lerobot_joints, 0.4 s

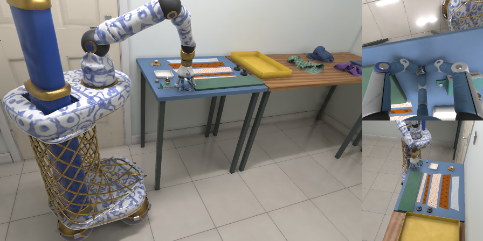R joints 57 55 47 105 -56 46 -88, 482 -176 800, 0 0 -100, -31 95 0, 16, tips 0 -18 132, 13 8 132, -13 7 133. Torso joints 529. Base. Camera -520 -862 1404, 69 47 -56, 61 -79 10
{"j1.pos": 57.3, "j2.pos": 55.2, "j3.pos": 46.8, "j4.pos": 105.3, "j5.pos": -56.2, "j6.pos": 46.4, "j7.pos": -88.4, "grip.pos": 11, "thumb_x.pos": 0.0, "thumb_y.pos": -18.0, "thumb_z.pos": 132.0, "index_x.pos": 12.9, "index_y.pos": 7.6, "index_z.pos": 132.5, "middle_x.pos": -13.3, "middle_y.pos": 7.4, "middle_z.pos": 132.8, "t1.pos": 529.4, "forward.pos": 0.0, "left.pos": 0.0, "turn_left.pos": 0.0}

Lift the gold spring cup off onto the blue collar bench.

{"j1.pos": 57.7, "j2.pos": 54.8, "j3.pos": 47.4, "j4.pos": 105.4, "j5.pos": -56.1, "j6.pos": 47.0, "j7.pos": -90.2, "grip.pos": 22, "thumb_x.pos": 0.0, "thumb_y.pos": -24.0, "thumb_z.pos": 132.0, "index_x.pos": 20.3, "index_y.pos": 11.7, "index_z.pos": 132.4, "middle_x.pos": -20.9, "middle_y.pos": 11.3, "middle_z.pos": 132.7, "t1.pos": 529.4, "forward.pos": 0.2, "left.pos": 0.0, "turn_left.pos": 0.0}
